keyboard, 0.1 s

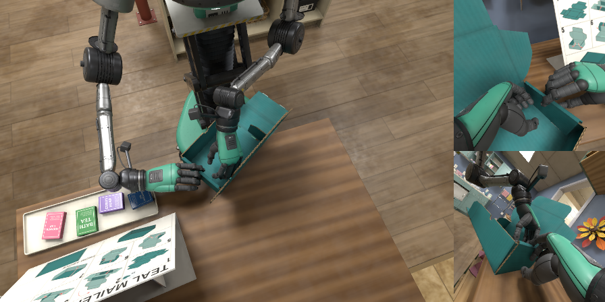R -97 753 216, 66 74 8, 74 -67 8, 30, tips 15 29 124, 24 84 126, 4 64 125, -12 65 122, -27 67 109. L -35 747 241, -39 90 -19, -42 1 91, 30, tips 15 -25 125, 21 -69 126, 4 -69 126, -12 -70 122, -27 -72 109. Base. Camera 1598, 1 93 37, 100 -1 0

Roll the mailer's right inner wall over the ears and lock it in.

R> x15 L> a1 f2 q2
